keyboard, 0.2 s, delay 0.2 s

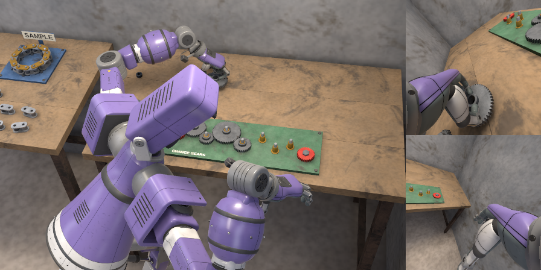R 125 1083 736, 0 100 0, 88 0 47, 96, tips 15 -12 123, 21 106 124, 4 106 125, -13 107 122. L -36 1366 1523, 0 100 0, -100 0 9, 14, tips 18 -26 107, 17 -66 108, 6 -44 67, -10 -40 59. Base. Camera 1390, -5 74 67, 100 6 0

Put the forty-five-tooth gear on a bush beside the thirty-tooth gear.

L> d17 r16 s34 x14 thumb 0 -4 -2 index 1 4 -4 middle 0 -1 -1 ring 0 -1 -2
